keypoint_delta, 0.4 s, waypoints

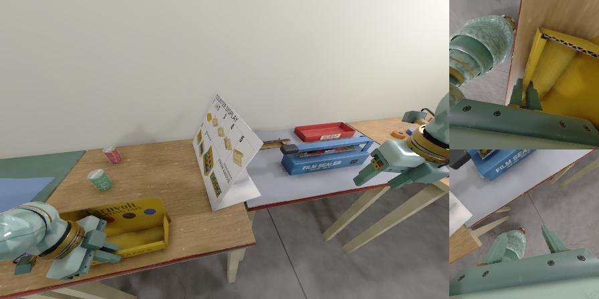R 370 291 229, 2 98 17, 99 0 -11, 70. L -295 476 131, 34 94 7, -22 1 98, 8. Base. Camera 1363, 0 64 77, 100 0 0

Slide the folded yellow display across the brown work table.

R500500500 L499500654502500490498500506 B500500500
